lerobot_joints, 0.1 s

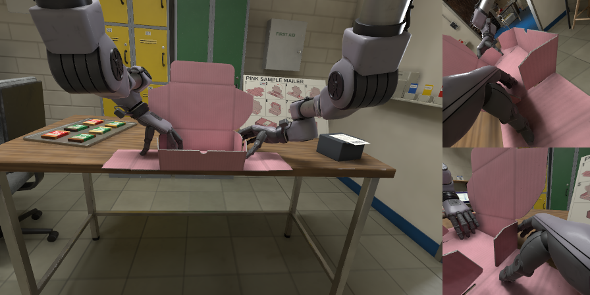R joints 13 11 62 84 -61 -48, 495 -149 829, -7 74 -67, 90 35 28, 87, tips 17 -2 125, 25 100 125, 5 100 125, -16 100 121, -39 97 106. L joints 16 -4 72 36 -88 -93, 458 126 814, 2 -4 -100, 4 100 -4, 96, tips 14 14 121, 26 -104 125, 5 -104 125, -16 -104 121, -39 -101 104. Torso joints 585. Base. Camera -268 18 1097, 94 -12 -33, -10 -99 6
{"right_j1.pos": 13.2, "right_j2.pos": 10.9, "right_j3.pos": 61.7, "right_j4.pos": 83.8, "right_j5.pos": -61.1, "right_j6.pos": -47.6, "right_grip.pos": 90, "right_thumb_x.pos": 17.0, "right_thumb_y.pos": -2.0, "right_thumb_z.pos": 124.9, "right_index_x.pos": 25.4, "right_index_y.pos": 100.1, "right_index_z.pos": 125.1, "right_middle_x.pos": 5.0, "right_middle_y.pos": 99.5, "right_middle_z.pos": 125.2, "right_ring_x.pos": -15.5, "right_ring_y.pos": 99.8, "right_ring_z.pos": 121.5, "right_little_x.pos": -38.7, "right_little_y.pos": 97.1, "right_little_z.pos": 105.6, "left_j1.pos": 15.8, "left_j2.pos": -4.1, "left_j3.pos": 72.0, "left_j4.pos": 35.6, "left_j5.pos": -88.0, "left_j6.pos": -92.7, "left_grip.pos": 100, "left_thumb_x.pos": 14.4, "left_thumb_y.pos": 14.2, "left_thumb_z.pos": 120.6, "left_index_x.pos": 25.7, "left_index_y.pos": -103.8, "left_index_z.pos": 125.0, "left_middle_x.pos": 5.0, "left_middle_y.pos": -104.5, "left_middle_z.pos": 125.3, "left_ring_x.pos": -15.9, "left_ring_y.pos": -104.0, "left_ring_z.pos": 121.5, "left_little_x.pos": -39.5, "left_little_y.pos": -101.0, "left_little_z.pos": 103.8, "t1.pos": 584.8, "forward.pos": 0.0, "left.pos": 0.0, "turn_left.pos": 0.0}

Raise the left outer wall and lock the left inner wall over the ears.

{"right_j1.pos": 12.1, "right_j2.pos": 11.0, "right_j3.pos": 62.5, "right_j4.pos": 84.1, "right_j5.pos": -61.0, "right_j6.pos": -47.8, "right_grip.pos": 95, "right_thumb_x.pos": 14.0, "right_thumb_y.pos": -8.0, "right_thumb_z.pos": 123.9, "right_index_x.pos": 25.3, "right_index_y.pos": 98.7, "right_index_z.pos": 125.9, "right_middle_x.pos": 5.0, "right_middle_y.pos": 99.3, "right_middle_z.pos": 125.7, "right_ring_x.pos": -15.9, "right_ring_y.pos": 99.6, "right_ring_z.pos": 121.5, "right_little_x.pos": -39.1, "right_little_y.pos": 97.0, "right_little_z.pos": 105.7, "left_j1.pos": 15.2, "left_j2.pos": -5.4, "left_j3.pos": 70.7, "left_j4.pos": 31.3, "left_j5.pos": -87.1, "left_j6.pos": -92.4, "left_grip.pos": 99, "left_thumb_x.pos": 13.8, "left_thumb_y.pos": 13.6, "left_thumb_z.pos": 120.8, "left_index_x.pos": 25.6, "left_index_y.pos": -103.8, "left_index_z.pos": 125.2, "left_middle_x.pos": 5.0, "left_middle_y.pos": -101.4, "left_middle_z.pos": 128.1, "left_ring_x.pos": -15.5, "left_ring_y.pos": -104.1, "left_ring_z.pos": 121.4, "left_little_x.pos": -39.6, "left_little_y.pos": -101.1, "left_little_z.pos": 103.7, "t1.pos": 583.5, "forward.pos": -0.2, "left.pos": 0.1, "turn_left.pos": 0.0}
